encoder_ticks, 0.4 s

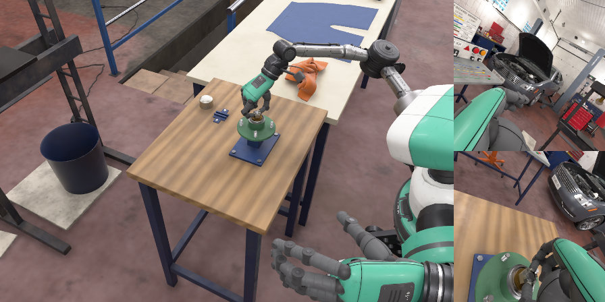R joints 135 61 -104 91 114 -65 -17, 594 -244 982, 0 0 -100, 70 71 0, 10, tips 17 29 106, 18 64 108, 7 43 67, -10 40 59, -21 40 54. L joints 66 77 29 115 83 -88 91, 401 381 1323, 73 -64 -25, -68 -71 -17, 96, tips 15 12 123, 21 -106 124, 4 -106 125, -13 -107 122, -28 -104 102. Torso joints 132. Base. Camera 440 675 1763, 19 -68 -71, -97 -25 -1
3585,2742,864,3088,3344,1303,1860,10,17,29,106,18,64,108,7,43,67,-10,40,59,-21,40,54,2802,2927,2380,3351,2988,1049,3081,96,15,12,123,21,-106,124,4,-106,125,-13,-107,122,-28,-104,102,132,0,0,2048

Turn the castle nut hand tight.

3695,2715,768,3253,2990,1238,2636,0,18,36,103,20,52,103,7,44,63,-10,42,56,-21,41,52,2800,2923,2383,3351,2985,1046,3079,96,15,12,123,21,-106,124,4,-106,125,-13,-107,122,-28,-104,102,132,0,0,2048
